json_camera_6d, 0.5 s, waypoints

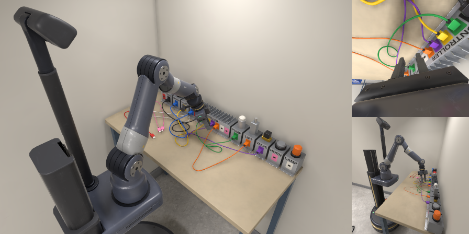R 170 44 1335, 45 74 50, 7 -59 80, 32. Base. Camera 939, -3 -80 -60
{"arm": {"position": [0.170, 0.044, 1.335], "rotation": [-0.891, 0.323, 0.320, 0.074, -0.590, 0.804], "gripper": 0.032}, "base": [0.000, 0.000, 0.000]}

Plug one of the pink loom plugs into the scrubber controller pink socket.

{"arm": {"position": [0.086, 0.026, 1.367], "rotation": [-0.686, 0.022, 0.727, 0.632, -0.477, 0.611], "gripper": 0.032}, "base": [0.000, 0.000, 0.000]}
